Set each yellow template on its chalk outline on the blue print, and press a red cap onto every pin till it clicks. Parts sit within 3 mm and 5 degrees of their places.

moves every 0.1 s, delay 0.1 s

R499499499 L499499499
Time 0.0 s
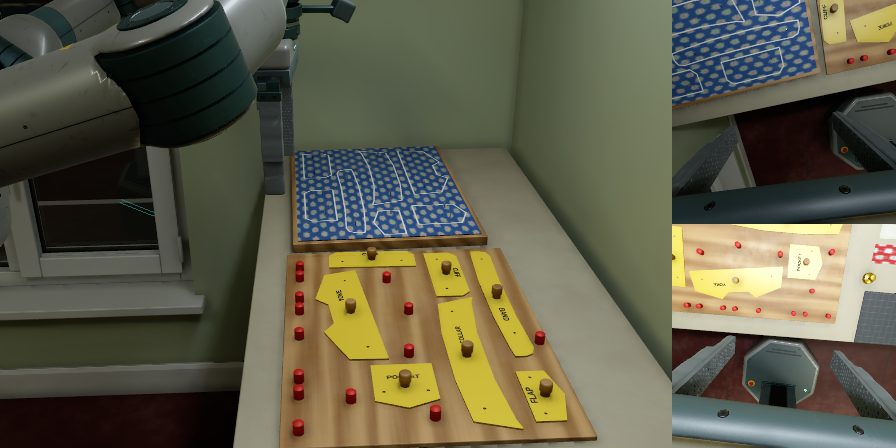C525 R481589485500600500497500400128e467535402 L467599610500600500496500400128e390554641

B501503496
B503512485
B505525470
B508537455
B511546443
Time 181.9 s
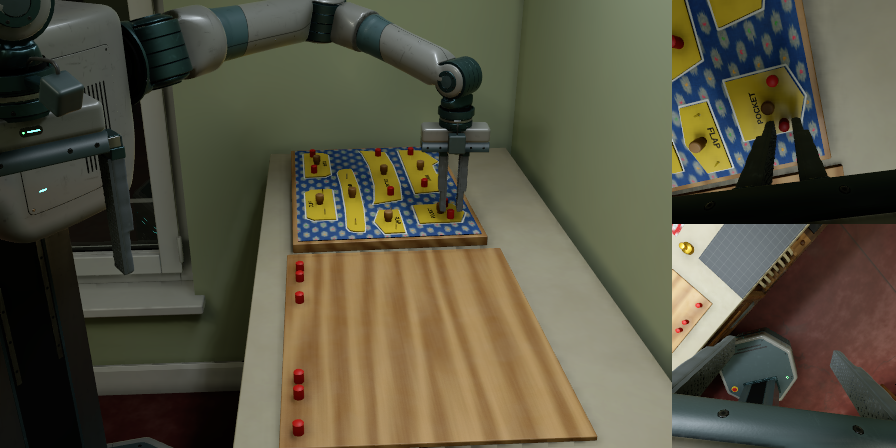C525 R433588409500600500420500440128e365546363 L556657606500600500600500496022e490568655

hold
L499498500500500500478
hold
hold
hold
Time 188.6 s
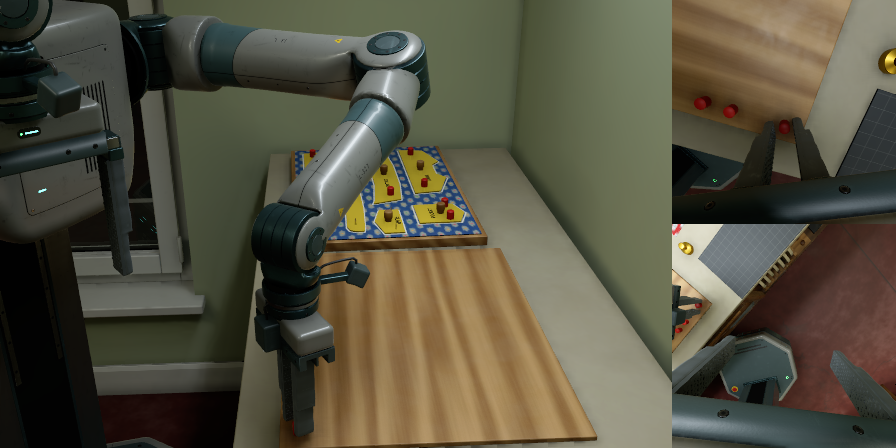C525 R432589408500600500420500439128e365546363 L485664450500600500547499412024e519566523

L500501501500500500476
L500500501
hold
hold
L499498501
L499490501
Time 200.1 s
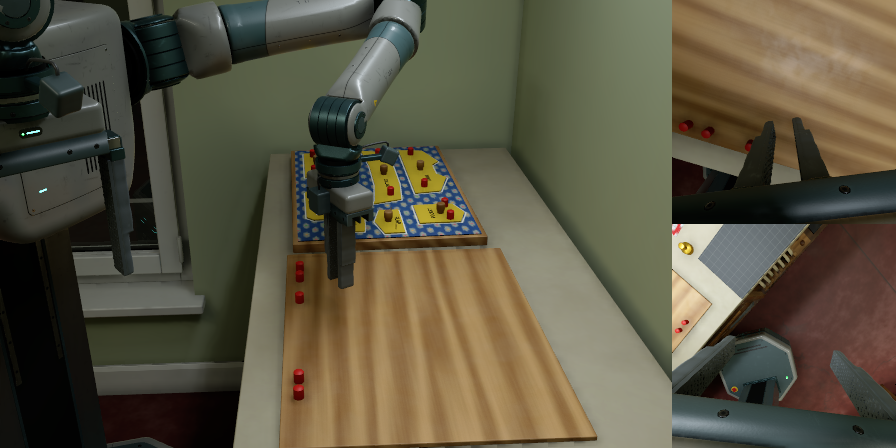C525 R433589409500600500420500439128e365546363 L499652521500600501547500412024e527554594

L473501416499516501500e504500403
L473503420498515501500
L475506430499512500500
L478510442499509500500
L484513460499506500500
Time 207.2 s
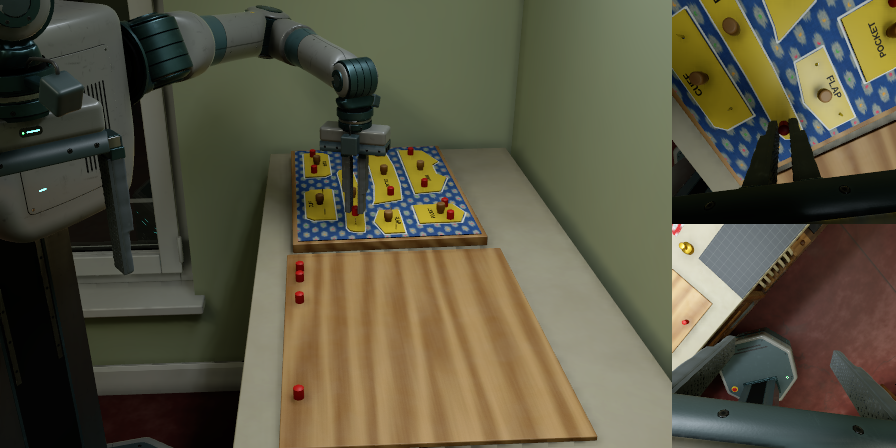C525 R433588409500600500420500440128e365546363 L508655601500600500595500470014e461579671

L499508499
L499510499
L499510500
L499509500
hold
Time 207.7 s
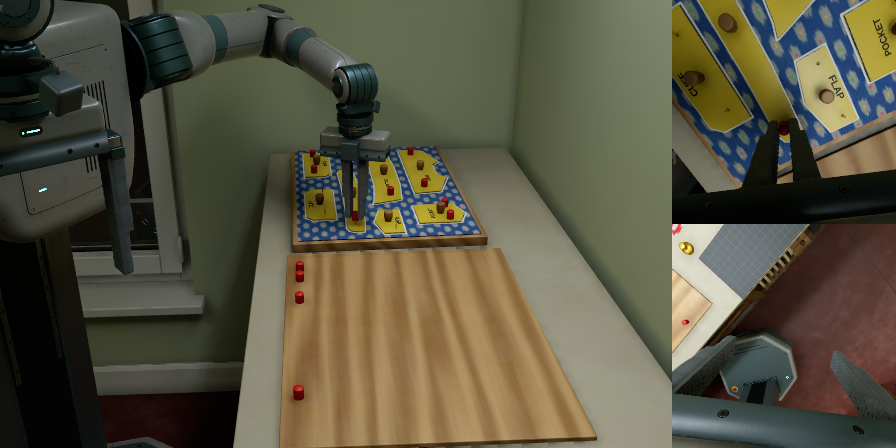C525 R433588409500600500420500440128e365546363 L508658601500600501595500470014e462579671

L498503500499499500510
L499500500499499500508
hold
L499499500500500499500
L499498500
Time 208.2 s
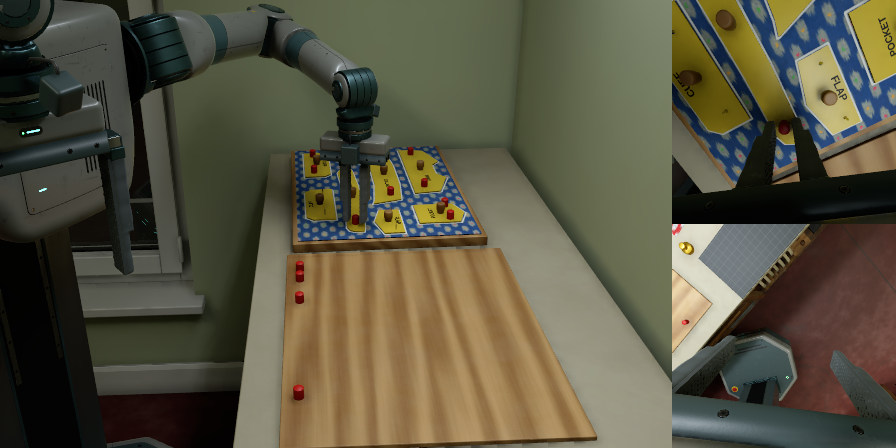C525 R433588409500600500420500440128e365546363 L508660601500600500596500471022e462579671

L499493500
L499488501
L499488500
L499491500
hold
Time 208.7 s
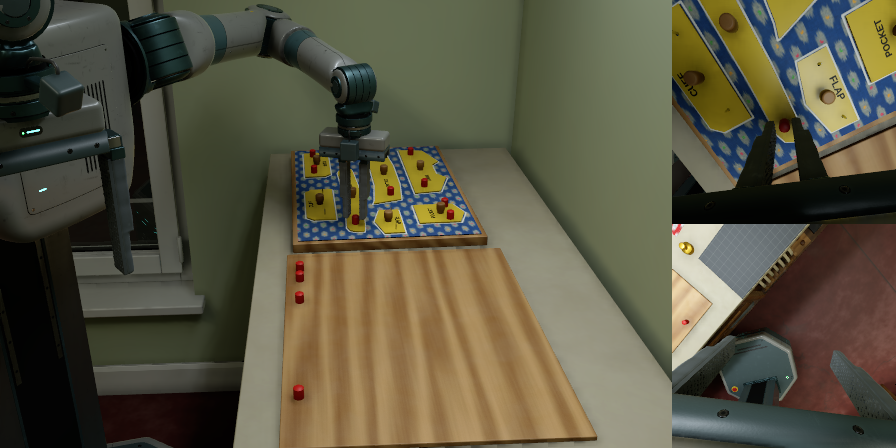C525 R433588409500600500420500440128e365546363 L508658601501600500596499471022e461579671

hold
hold
L499499500500500500478
hold
hold
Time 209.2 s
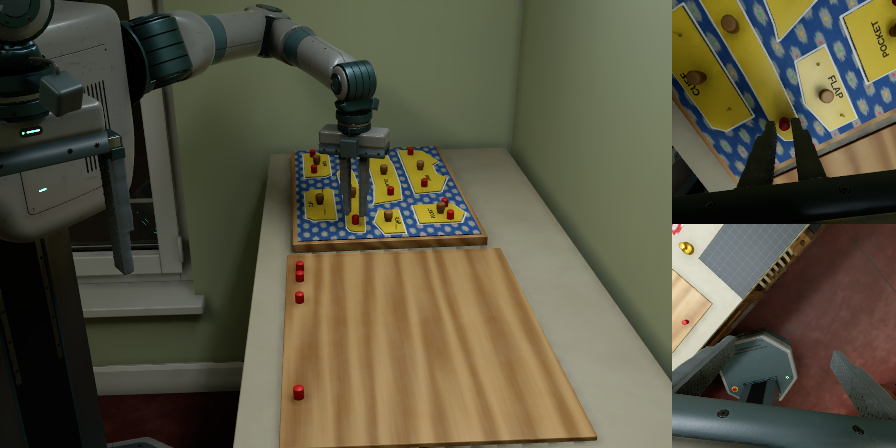C525 R433589409500600500420500440128e365546363 L508657601501600500596499471006e461579671

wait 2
L499503500
L499507500
L499511500e504501498
L499513500e504502498
L499515501e505501497
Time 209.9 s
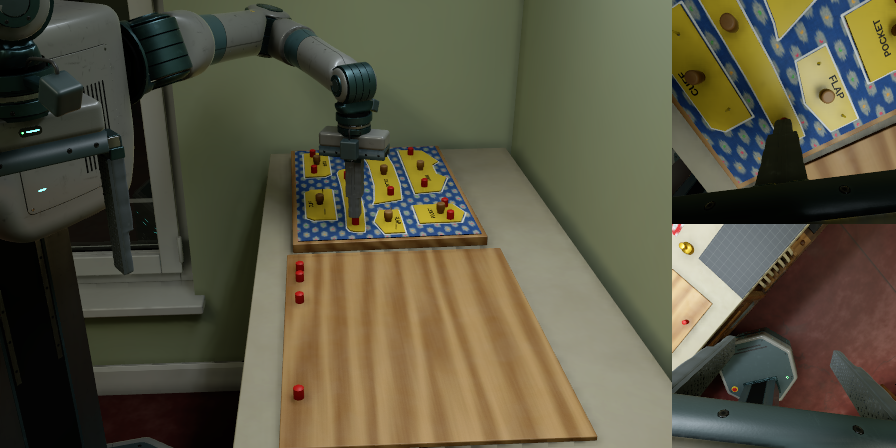C525 R432588409500600500420500439128e365546363 L508657601501600500596499471000e461579671

L499517501e505497498
hold
hold
L499517501
hold
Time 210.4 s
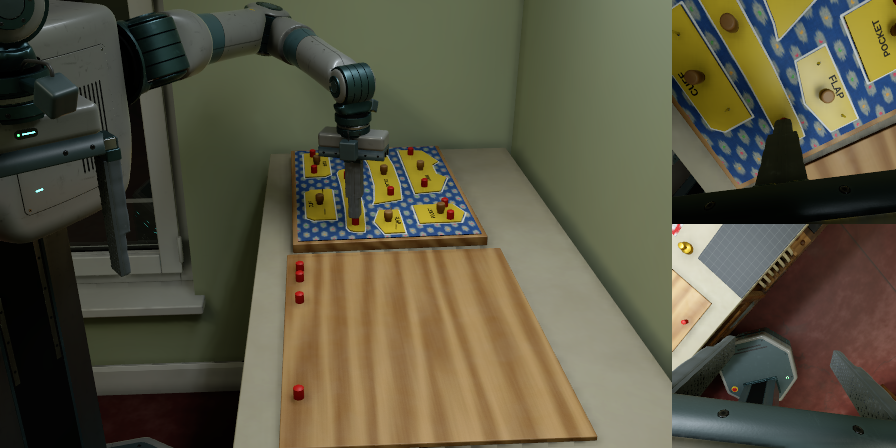C525 R432589408500600500420500439128e366546363 L508658601501600501596499471000e462578671

hold
L499509501
L499500500499500501524
L500492495499501501500
L500485487499503501500
L500479470499507500500
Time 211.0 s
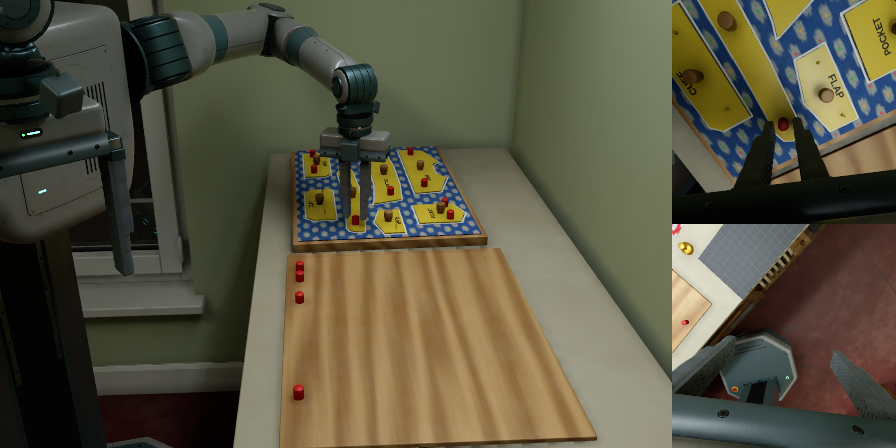C525 R433589409500600500420500440128e365546363 L508658600500600500595500470024e463578671

L499481453500511500500
L499488435500514500500
L499493422500517500500
L498497414500519500500e592465435
L496498410499519500500e592464421
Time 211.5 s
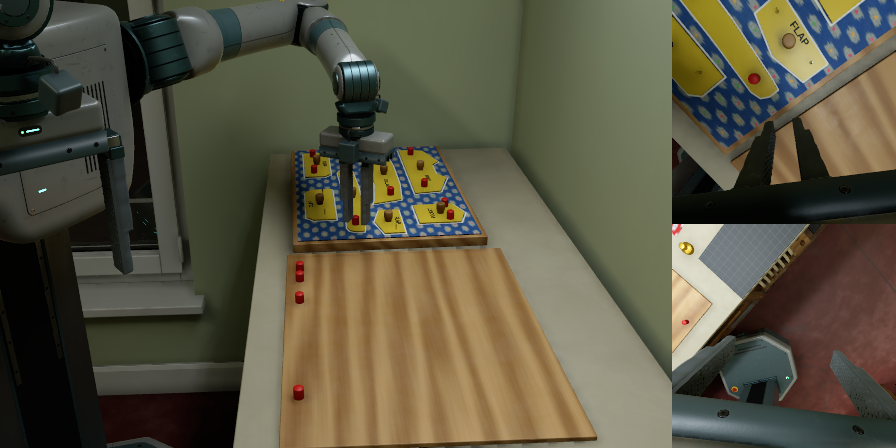C525 R433588409500600500420500440128e365546363 L508652579500600501589500455024e482571661

L493499409499519500500e586468413
L491498409499520500500e577473406
L489499409499520500500e568479399
L487499408499520500500e558484395
L485499408499520500500e548487393
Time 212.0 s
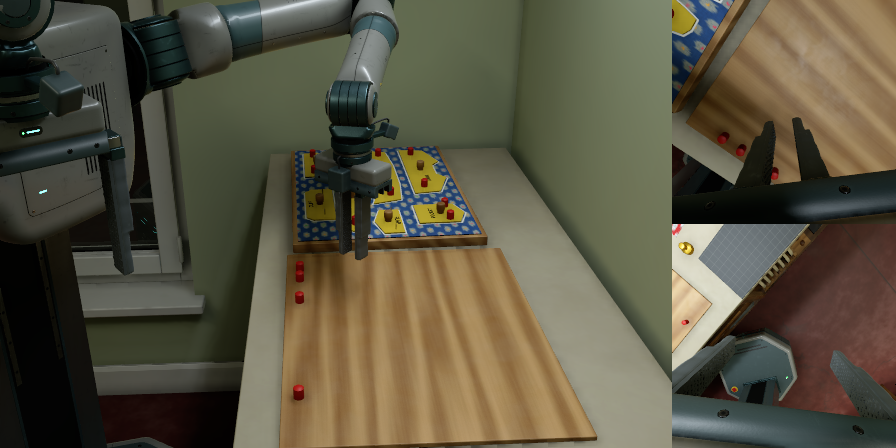C525 R433588409500600500420500439128e365546363 L505652544500600501574500433024e514559628

L483500409499520500500e538492393
L481499409499520500500e529494395
L479500410499519501500e520497397
L477500411498519501500e511499400
L475500412498519500500e504501404
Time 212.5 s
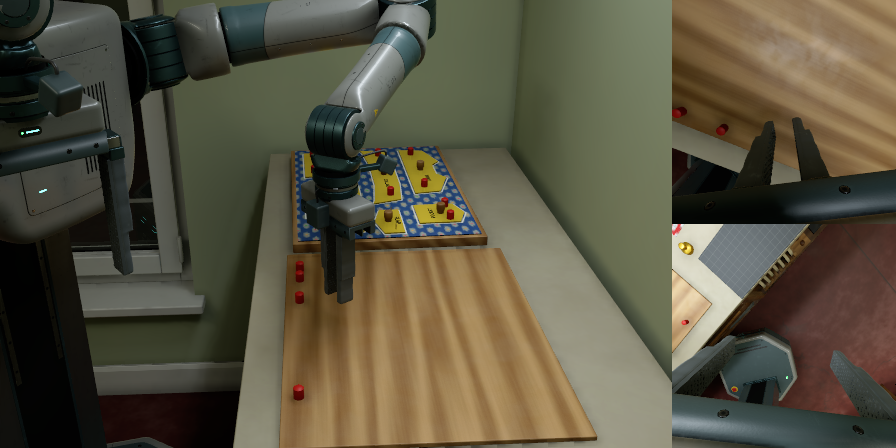C525 R432588409500600500420500439128e365546363 L498652509500600501554501416024e529554585

L473501415498520500500e497503407
L473502419499520500500
L475506429499518500500
L478510441499515500500
L483513459499511500500
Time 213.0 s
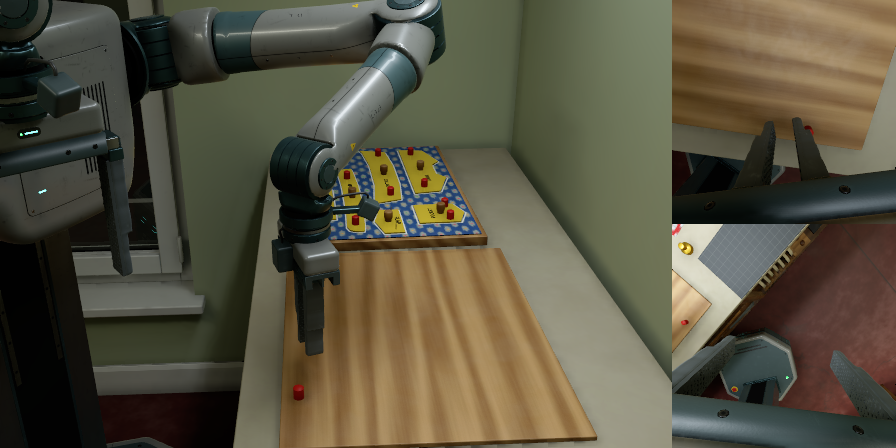C525 R432589408500600500420500440128e365546363 L488653477500600501531501405024e527555549

L490515475499507500500
L495512488
hold
hold
L499500501
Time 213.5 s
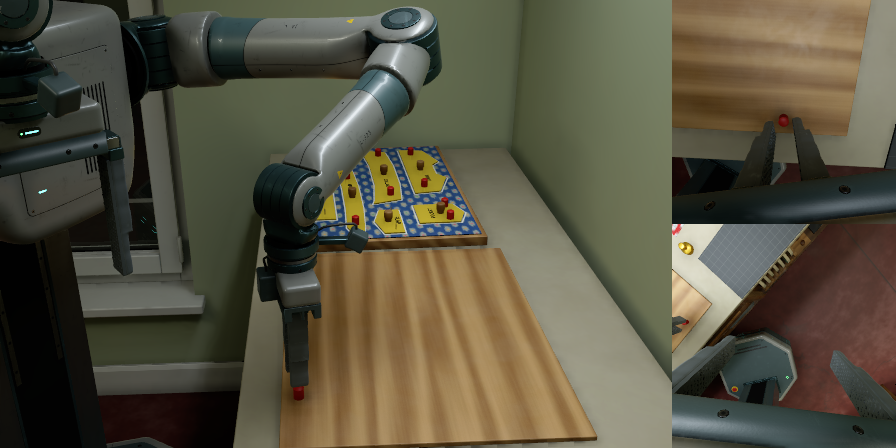C525 R432589409500600500420500439128e365546363 L484658468500600500523500403024e524560537

hold
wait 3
L500499502
L501500503
hold
hold
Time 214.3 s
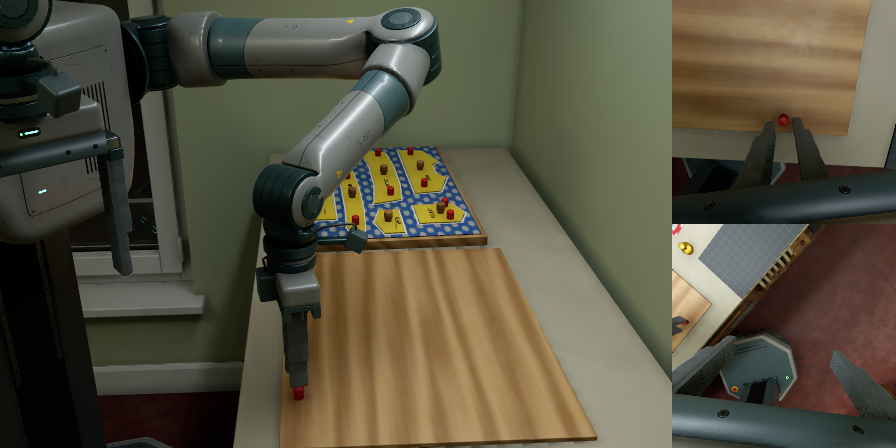C525 R432589408500600500420500440128e365546363 L484658468500600500523500403024e524560537

hold
L499499501
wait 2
L500505501
L500512501
L500517501500501500500e499509495
L500516501e499509496
